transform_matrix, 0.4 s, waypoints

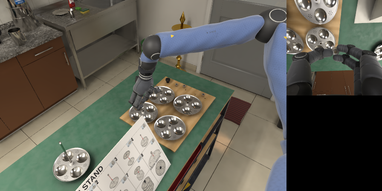R 784 -141 175, 12 11 -99, -26 96 8, 4, tips 0 -15 158, 15 16 161, -15 7 159. Base. Camera 175 240 894, 62 -40 -68, -58 -81 -4
matrix: -0.957 -0.265 0.122 0.784 -0.252 0.961 0.114 -0.141 -0.147 0.078 -0.986 0.175; gripper: 0.004; thumb: 0.000 -0.015 0.158; index: 0.015 0.016 0.161; middle: -0.015 0.007 0.159
base: 0.000 0.000 0.000

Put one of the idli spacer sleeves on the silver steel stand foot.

matrix: -0.875 -0.479 0.071 0.784 -0.465 0.873 0.150 0.008 -0.133 0.098 -0.986 0.209; gripper: 0.000; thumb: 0.000 -0.010 0.156; index: 0.015 0.004 0.153; middle: -0.015 0.008 0.160
